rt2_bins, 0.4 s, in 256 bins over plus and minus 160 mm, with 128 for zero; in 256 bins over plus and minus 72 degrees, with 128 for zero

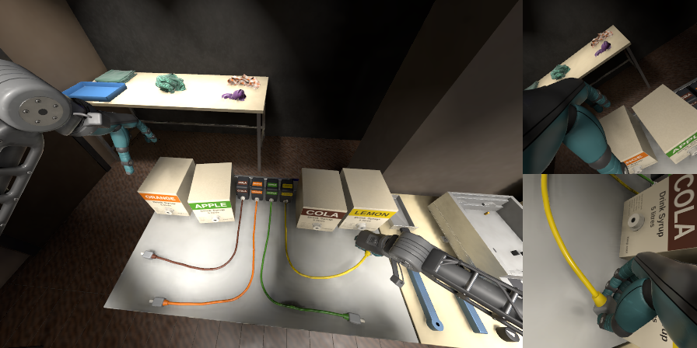R 468 -397 81, 9 -51 -86, 64 68 -34, 20, tips 16 31 124, 24 67 125, 6 66 125, -10 43 56. L 575 318 453, 0 0 -100, -100 0 0, 96, tips 15 12 123, 23 -106 124, 6 -106 125, -10 -40 66. Base. Camera 238 1 764, 66 1 -75, 2 -100 0

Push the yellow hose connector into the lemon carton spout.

0 136 131 127 138 123 154 240 128 128 128 128 128 128 128 128 128 128 128 128 128 128 128 128 128 128 0 128 128 128 128 128 128 128 128 128 128 128 128 128 128 128
